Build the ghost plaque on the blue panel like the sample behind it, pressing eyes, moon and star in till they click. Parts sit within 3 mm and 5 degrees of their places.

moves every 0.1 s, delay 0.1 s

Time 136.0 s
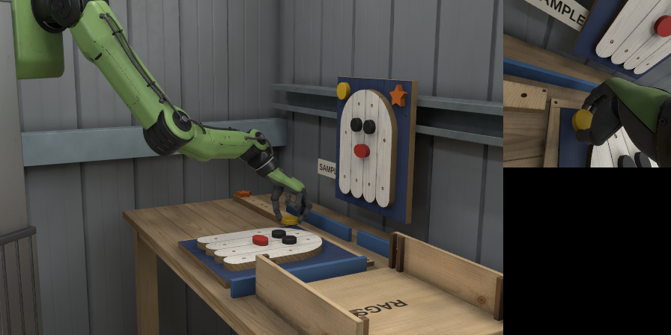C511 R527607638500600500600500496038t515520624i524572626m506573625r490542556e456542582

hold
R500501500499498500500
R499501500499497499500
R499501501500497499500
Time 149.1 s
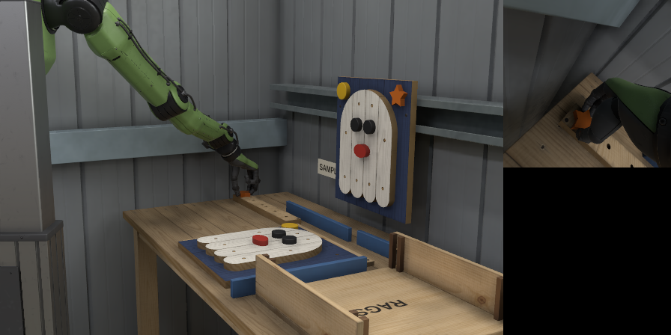C511 R496612732500600500580500560032t515523625i524570626m506569626r490540566e445531658

Rm500494499
Rm500493499
Rt500506499i500496499m500497499
Rt501514497i499492498m500494497r500500498
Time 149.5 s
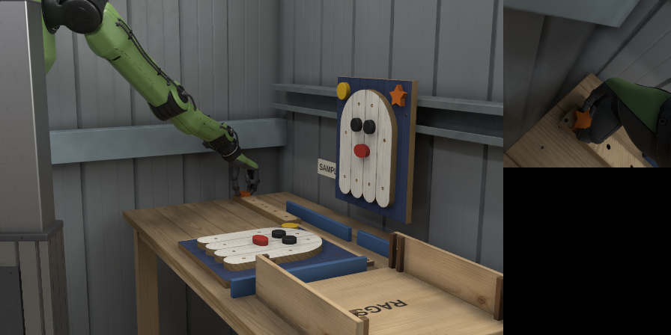C511 R496611732500600500580500560031t515522625i524570626m506566626r490540566e445531658

Rt501520495i499489497m500492496r500500497
Rt501518496i499491498
Rt501514497i499493499m500494498r500500497
Rt501513497r500500497
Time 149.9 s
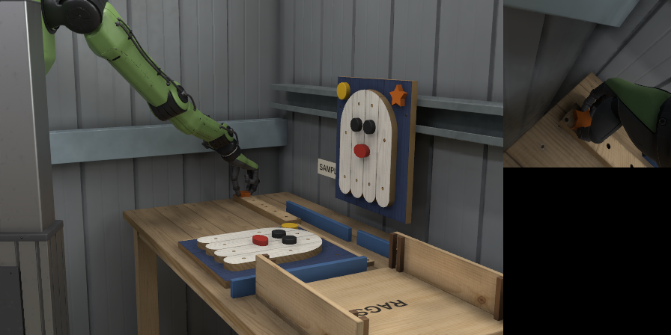C511 R496612732500600500580500560027t515525624i525568625m506565625r490540563e445531658

Ri498492498
Rr500500497
R500499500
R500496500500501500500
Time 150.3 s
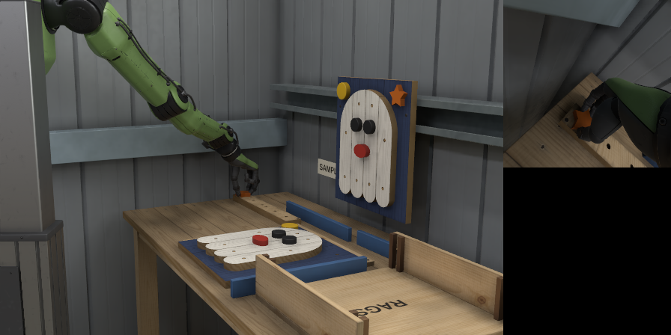C511 R496611732500600500580500560027t515525624i525568626m506565625r490540559e445531658

R501491500500502500500r500501498
R502487498499503499500
R505485493499503499500
R515488482498504497500r500501499
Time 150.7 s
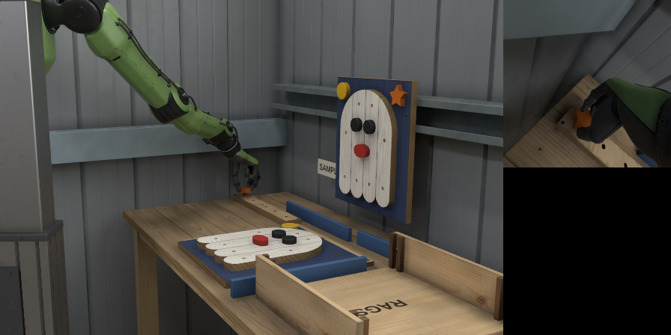C511 R496607732501600499582500558027t515525624i525568625m506565625r490541557e446532656

R525492470497505495500
R528495460498505494500
R526497455500504493500r500501499
R524498452501502493500
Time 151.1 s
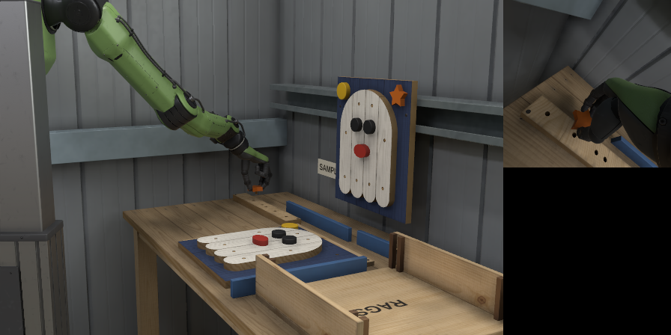C511 R507604717509600496585494552027t515525624i525568625m506565625r490542556e453535643

R523499451501502493500
R522500450502501494500
R521500450502501495500
R520501450501500496500
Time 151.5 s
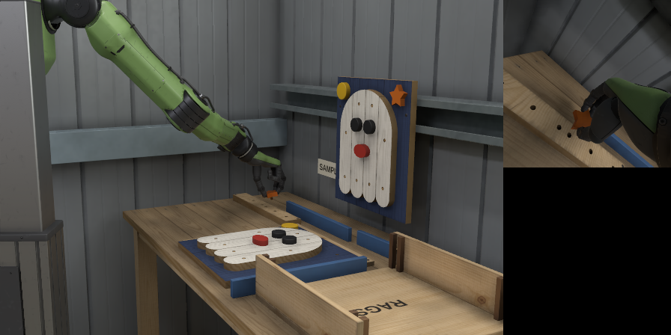C511 R518603695519598498586484549027t515525624i525568625m506565625r490543556e462534621

R520501450501499497500
R520501450501499498500
R521501450500499499500
R521502450499499500500
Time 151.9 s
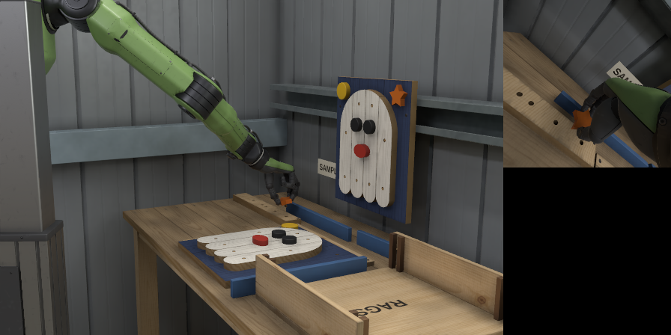C511 R527604673523597500584480550027t515525624i525568625m506565625r490543556e471524603

R520502450499499502500
R520502449498500503500
R521501449498500504500
R521501449498500505500t502515496i498491497
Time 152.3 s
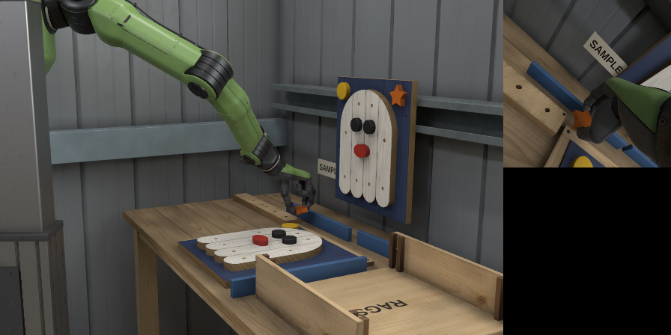C511 R536604651520598499584483551027t515525624i525568625m506565625r490543556e477512594

R521500449498500505500t502514497i498491498
R521499449498501506500t502516496m501493498
R520498449499501506500t501518495i498489497m501492497
R518498449499502505500t501519495
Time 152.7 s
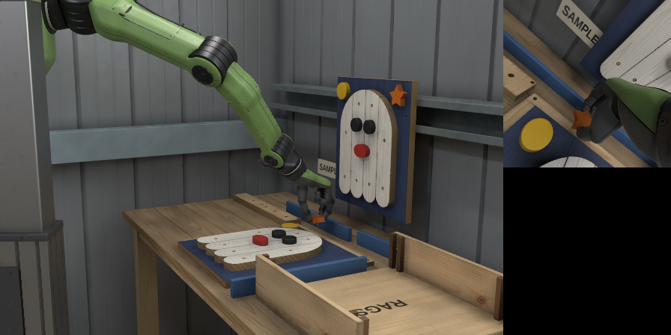C511 R545604629512599497585492551027t516525624i524568626m506565626r490543556e480504590

R515497447500503505500
R513497447501503505500i497489497
R510496447501503504500
R506497452501503503500
